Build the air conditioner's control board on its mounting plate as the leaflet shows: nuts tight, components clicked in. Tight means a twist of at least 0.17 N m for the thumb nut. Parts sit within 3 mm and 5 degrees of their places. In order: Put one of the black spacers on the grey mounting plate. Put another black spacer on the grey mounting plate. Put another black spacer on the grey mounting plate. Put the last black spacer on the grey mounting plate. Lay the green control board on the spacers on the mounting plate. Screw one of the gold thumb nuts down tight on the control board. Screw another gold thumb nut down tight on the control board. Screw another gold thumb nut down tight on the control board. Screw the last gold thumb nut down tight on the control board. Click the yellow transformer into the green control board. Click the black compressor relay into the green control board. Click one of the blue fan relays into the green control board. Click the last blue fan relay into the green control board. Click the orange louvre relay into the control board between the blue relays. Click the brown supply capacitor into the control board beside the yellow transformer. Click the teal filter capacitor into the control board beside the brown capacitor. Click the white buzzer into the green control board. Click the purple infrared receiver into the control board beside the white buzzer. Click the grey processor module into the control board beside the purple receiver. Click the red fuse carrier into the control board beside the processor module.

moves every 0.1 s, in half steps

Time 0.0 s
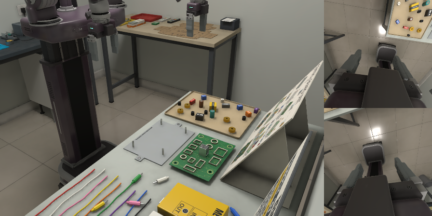C530 R447594516500600500438500421094e419474529 L539588565500600500438500421094e493485591

R498498501 L498498501
B503498500
B510495501
B520489502
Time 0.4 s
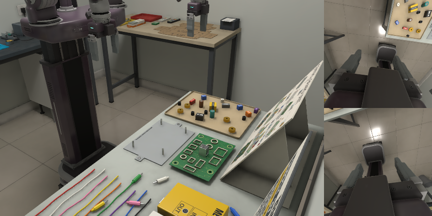C530 R448594515500600500438500421094e420474528 L540588564500600500438500421094e494485589

B531484503
B540479504
B547475505
B553472506
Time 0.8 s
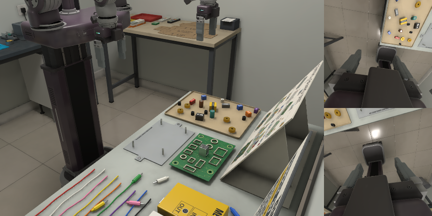C530 R456594499500600500439500421094e428474511 L548588548500600500439500421094e502485574

R499500498 B557470506
B559469507
B559469507
B557470506
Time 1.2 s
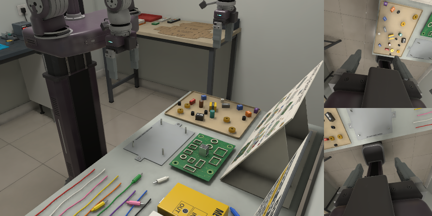C530 R471594471500600500441500419094e442474486 L562588522500600500441500419094e514485550

B553472505
B548475505
B541478505
B533482504
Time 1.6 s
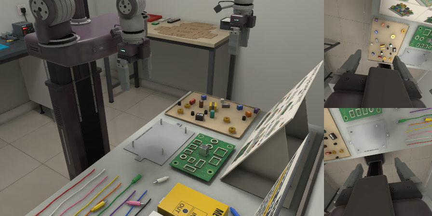C530 R482594451500600500442500418094e453474465 L572588504500600501442500418094e524485531

B524487502
B513493501
hold
hold
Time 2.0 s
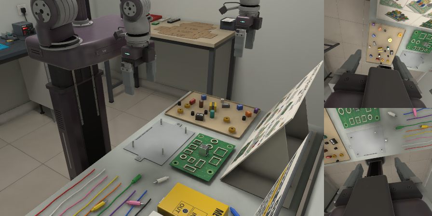C530 R485594447500600500443500418094e456474459 L574588500500600501443500418094e527485524

hold
hold
hold
hold
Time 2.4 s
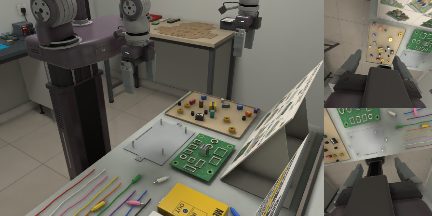C530 R485594447500600500443500418094e456474459 L574588500499600500443500418094e527485524

hold
hold
R481498484 L481516501500502500460
R465498461 L463540499500504500460
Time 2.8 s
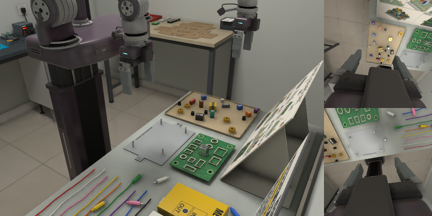C530 R482594445500600500443500418094e456474458 L572591500499600500442500419080e527486524

R445500436 L442566494500506500460
R428500419 L428582492499510498460
R420500412 L422590494499510498500
R421498409 L421590495500510500500
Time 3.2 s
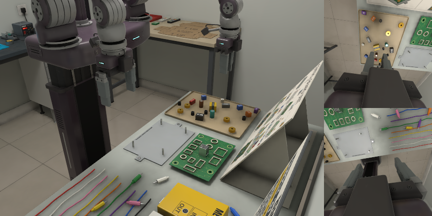C530 R468594427501600501443501418094e448473449 L557609499500600500437500423024e527490519

R421498409 L419590496500510500500
R422498411 L421590495499510498500
R420500412 L422590497499510498500
R421500409 L425588494498510501500
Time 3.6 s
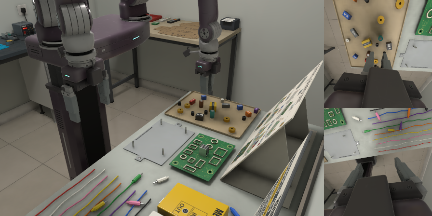C530 R452594408501600501443501418094e439474438 L541629498500600500431501428024e528501510

R421498409 L434576497498508501500
R424498414e479508473 L448560500e499552461
R436498430e466518463 L466540500e498536470
R453498450e475514469 L479524498e498522480
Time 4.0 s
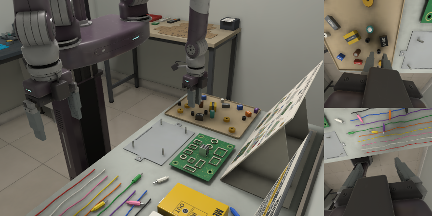C530 R439594393501600500443501418094e431478429 L531640497500600501429500429024e527513501

R474498474 L490510500e500510493
Le502504499
hold
R500498503500500500500
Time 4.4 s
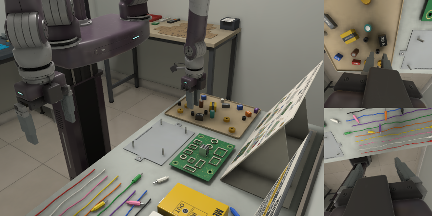C530 R436594389500600500443500418094e429479427 L530641497500600500429500429024e527514500

hold
R498498501
hold
hold
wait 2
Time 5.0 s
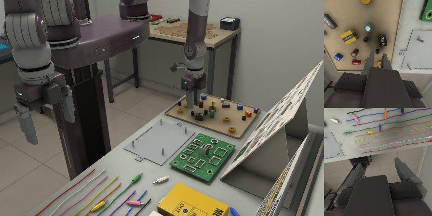C530 R436594389500600500443500418094e429479427 L530641497500600500429500429024e527514500

R501496504 L500498503
R499496506
L501498504
hold
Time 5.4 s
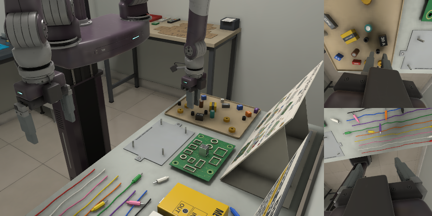C530 R436594389500600500443500418094e429478427 L530641497500600500429500429024e527514500

L500498503
hold
L500510503
L498530504500502500500
L496542505
